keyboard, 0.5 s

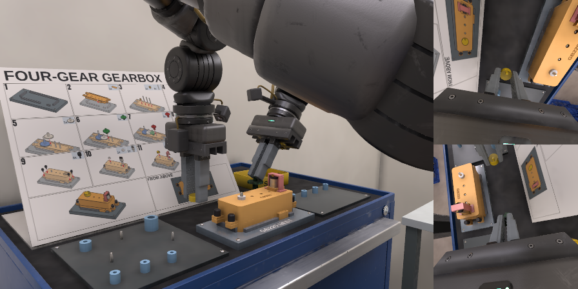R 80 165 728, -43 82 -37, -66 0 75, 7. L -37 177 622, 1 100 0, 66 0 -75, 23. Camera 229, 0 15 99, 100 0 0

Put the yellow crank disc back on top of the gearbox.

R> d46 r14 w75 e22 x7 L> d61 r24 s33 x23
